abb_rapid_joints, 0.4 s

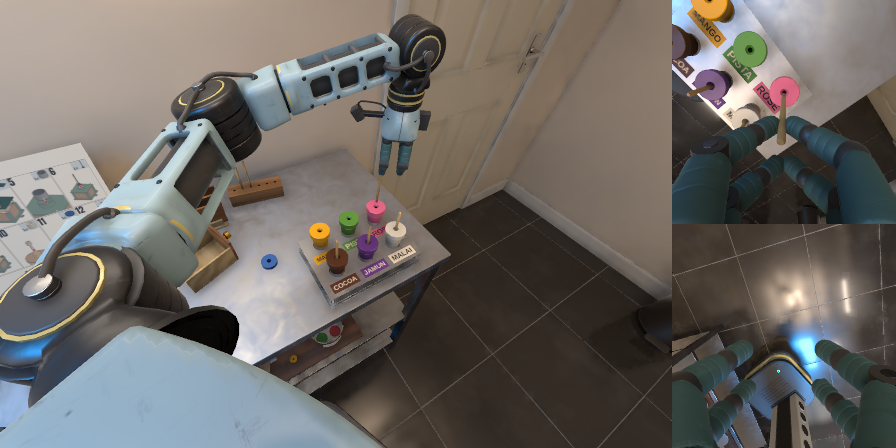R joints 78 74 -78 88 -94 90 -37, 479 -450 976, 0 -1 -100, -64 -77 0, 48, tips 19 -32 131, 19 32 132, -19 32 131, -19 -32 131. L joints 91 38 -79 78 -92 102 66, 554 216 1066, 0 0 -100, 90 44 0, 1, tips 19 7 132, 19 -10 132, -19 -6 131, -19 6 131. Torso joints 725. Base. Head 36 50. Camera 117 44 1421, 52 38 -77, 59 -81 0
T_ROB_R: MoveAbsJ [77.7,73.7,-77.7,87.6,-94.0,90.2,-37.0], vmax, fine, tool0;
T_ROB_R: g_MoveTo 48.3;
T_ROB_R: Set_thumb [18.7,-32.2,131.1];
T_ROB_R: Set_index [18.6,32.4,131.5];
T_ROB_R: Set_middle [-18.6,32.0,131.5];
T_ROB_R: Set_ring [-18.6,-32.5,131.3];
T_ROB_L: MoveAbsJ [91.4,38.3,-78.7,77.8,-91.8,101.9,65.5], vmax, fine, tool0;
T_ROB_L: g_MoveTo 1.4;
T_ROB_L: Set_thumb [18.7,7.2,131.5];
T_ROB_L: Set_index [18.6,-10.4,131.9];
T_ROB_L: Set_middle [-18.6,-6.4,130.7];
T_ROB_L: Set_ring [-18.6,6.2,130.7];
Set_torso [725.5];
Set_base [0.0,0.0,0.0];
Set_head [35.8,49.9];

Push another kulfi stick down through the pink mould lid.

T_ROB_R: g_MoveTo 48.4;
T_ROB_R: Set_thumb [19.0,-32.0,130.9];
T_ROB_R: Set_index [18.6,32.3,131.6];
T_ROB_R: Set_middle [-18.6,31.9,131.5];
T_ROB_R: Set_ring [-18.6,-32.4,131.3];
T_ROB_L: MoveAbsJ [86.7,39.7,-79.3,78.7,-92.9,96.3,64.8], vmax, fine, tool0;
T_ROB_L: g_MoveTo 0.0;
T_ROB_L: Set_thumb [18.7,1.5,129.3];
T_ROB_L: Set_index [18.6,-1.1,128.5];
T_ROB_L: Set_middle [-18.6,-1.3,128.8];
T_ROB_L: Set_ring [-18.6,0.7,128.5];
Set_base [0.2,-0.1,0.0];
